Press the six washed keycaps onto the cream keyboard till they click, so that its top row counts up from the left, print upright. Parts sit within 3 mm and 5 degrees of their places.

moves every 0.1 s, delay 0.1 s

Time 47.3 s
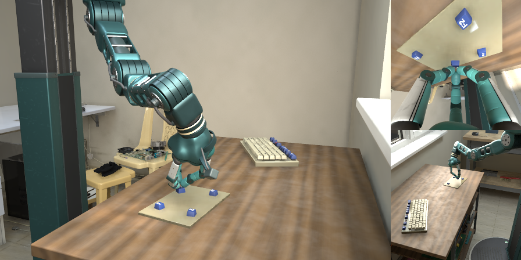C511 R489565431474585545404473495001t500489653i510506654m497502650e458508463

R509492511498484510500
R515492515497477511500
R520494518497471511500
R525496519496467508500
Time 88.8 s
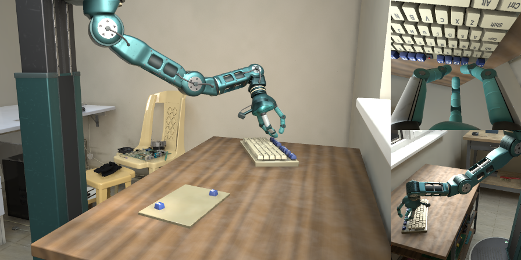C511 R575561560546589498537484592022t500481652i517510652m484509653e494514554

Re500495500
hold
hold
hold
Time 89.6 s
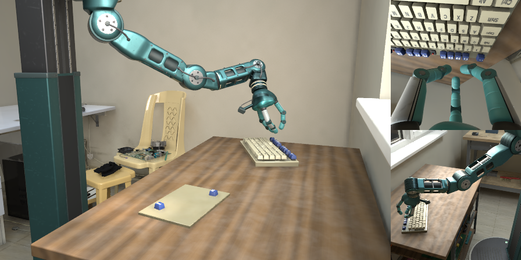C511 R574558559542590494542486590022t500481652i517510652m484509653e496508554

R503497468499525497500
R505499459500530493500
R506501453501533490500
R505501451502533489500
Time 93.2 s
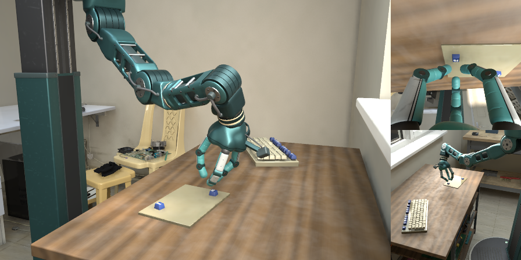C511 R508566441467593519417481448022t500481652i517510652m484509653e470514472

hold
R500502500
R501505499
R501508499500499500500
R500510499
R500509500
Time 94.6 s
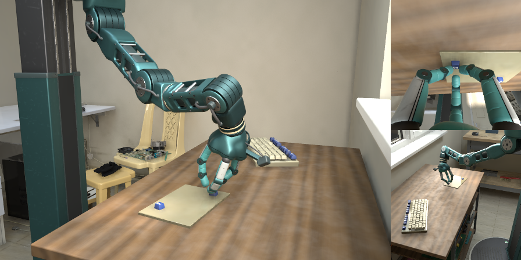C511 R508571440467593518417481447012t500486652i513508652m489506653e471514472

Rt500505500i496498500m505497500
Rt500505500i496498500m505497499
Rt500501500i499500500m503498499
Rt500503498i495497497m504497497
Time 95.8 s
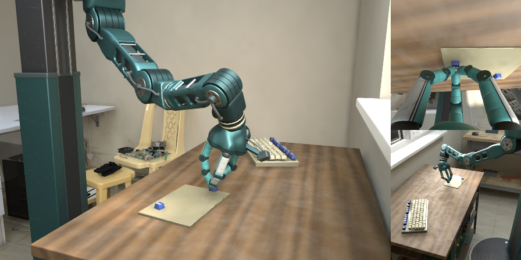C511 R508567440467593518417481447001t500489653i510506653m497502650e471514472

hold
R500498500
hold
hold
R502497501499499503500
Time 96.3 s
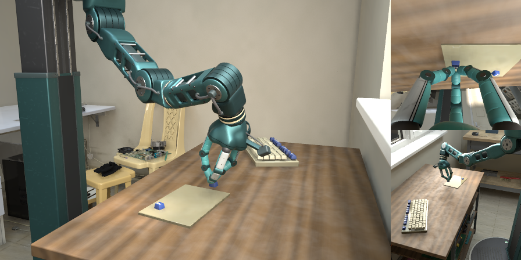C511 R508565440467593518417481447001t500489653i510506653m497502650e471513471

R504494502498496505500
R509492505497491507500
R515491507496485509500
R524491511494477508500
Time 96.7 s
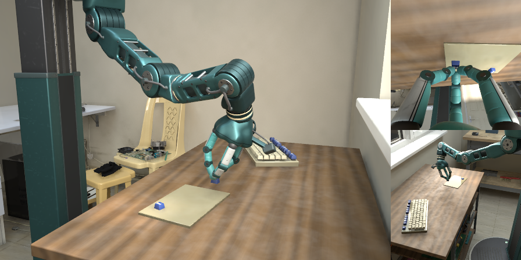C511 R511562442456589510427471438001t500489653i510506653m497502650e478507473

R530493514492471505500
R534496517492467502500
R536497519493466500500
R538498521494465499500
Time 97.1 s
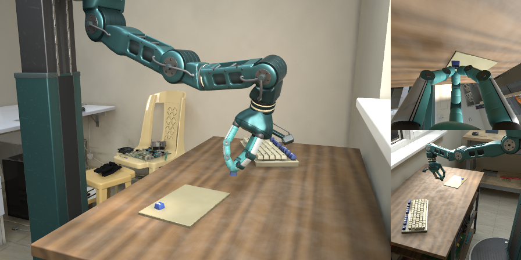C511 R525560448455587478463460416001t500489653i510506653m497502650e490500483

R538499522495465499500
R538499524495465499500
R538499527496465499500
R538499529497465499500
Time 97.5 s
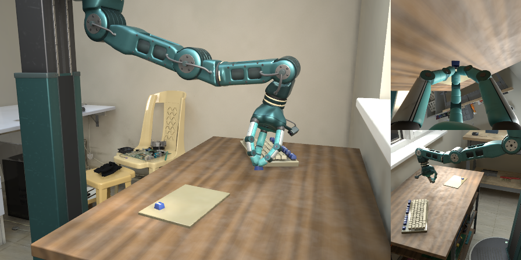C511 R540560456472585455503454411001t500489653i510506653m497502650e497499492

R537498530497465500500
R535497532498464500500
R534497535498464501500
R531498537498465502500
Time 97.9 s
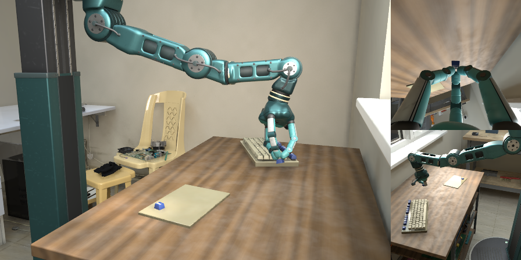C511 R558559471503583444553451430001t500489653i510506653m497502650e502499508

R529497539498465503500
R526497541499465504500
R524497543499465505500
R521497543499465506500
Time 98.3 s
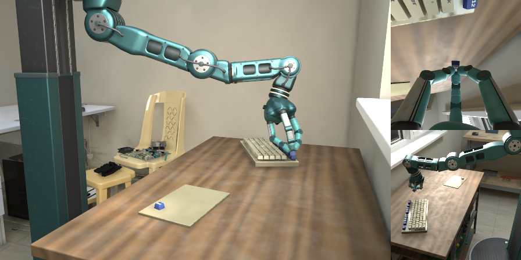C511 R571557489526582450583454468001t500489653i510506653m497502650e504499519

R517497544499465507500
R513497545499465508500
R510498545499466509500
R507498545499466510500
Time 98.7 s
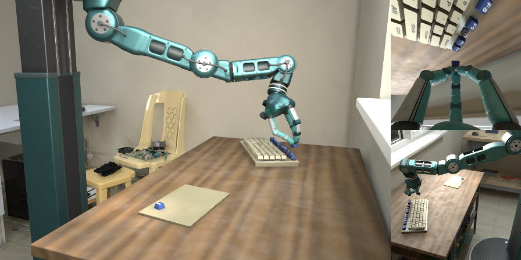C511 R577556509538586466592464515001t500489653i510506653m497502650e505498530

R504497545499466510500
R501498545500466510500
R498499543500466511500
R496499541499467510500
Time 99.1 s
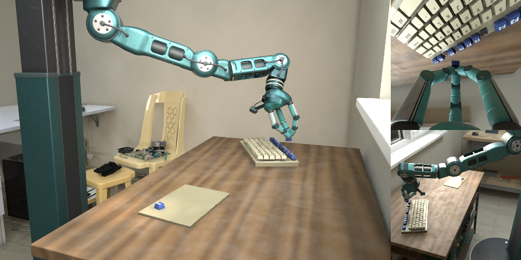C511 R578556528537592485577478559001t500489653i510506653m497502650e504499539

R496500538499469508500
R497503530500473503500
R500505522500478499500
R501506513500486497500
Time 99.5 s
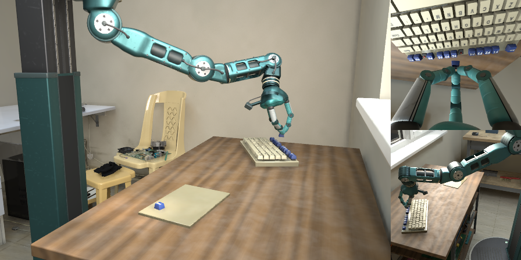C511 R576557542535594499549483586001t500489653i510506653m497502650e500505544

R502505506500493496500
R501504502
R501501501500499499500
hold
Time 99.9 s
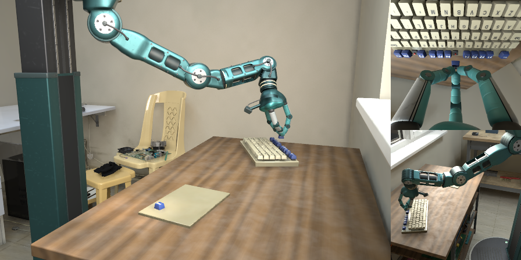C511 R577558544538592501542482589001t500489653i510506653m497502650e498509545

hold
R500501500
R500505500e500504500
R500511500e500510500
R500514500e500514500
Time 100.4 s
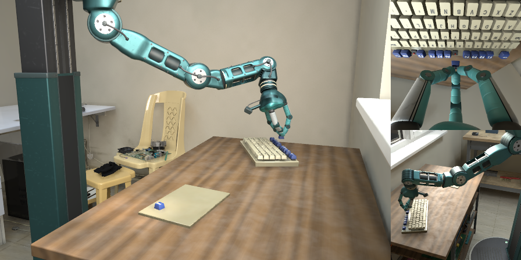C511 R577560544538592501542482589001t500489653i510506653m497502650e498511545

R500510500e500511500
hold
hold
hold
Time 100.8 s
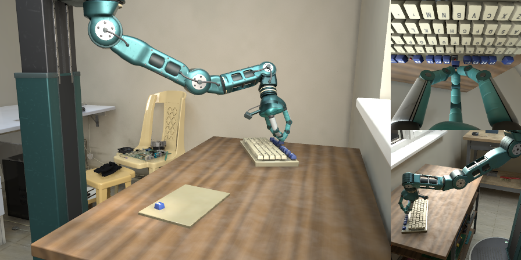C511 R577563544538592501542482589001t500489653i510506653m497502650e498514545

hold
hold
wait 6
R500502499
R500504499
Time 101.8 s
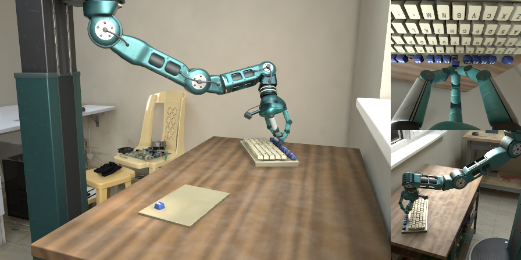C511 R577563544538592501542482589001t500489653i510506653m497502650e498514545

R500505499499500500500
R500506499
R500505500
R500504500
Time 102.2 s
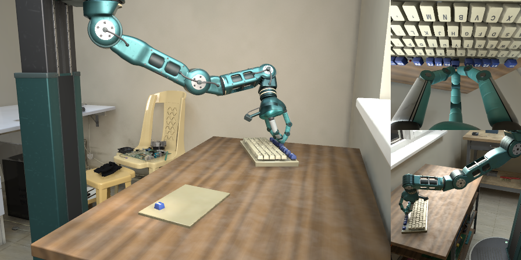C511 R577566543538592500542483589001t500489653i510506653m497502650e498514545

R500503500
R500503500
R500503500
hold
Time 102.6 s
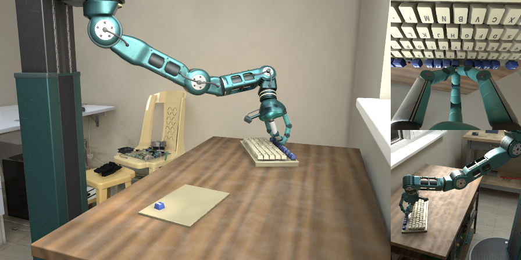C511 R577567544538592500542482589001t500489653i510506653m497502650e498514545

hold
R500502500
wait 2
R499503500
R499504500
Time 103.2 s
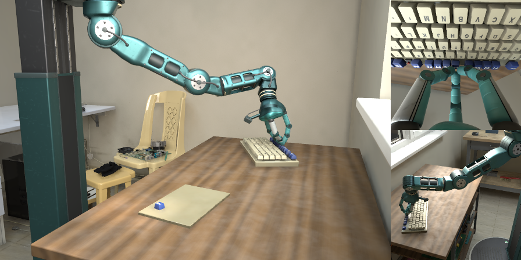C511 R577567544538592500542482589001t500489653i510506653m497502650e498514545

R499505500
R499506500
R499507500
R499508500
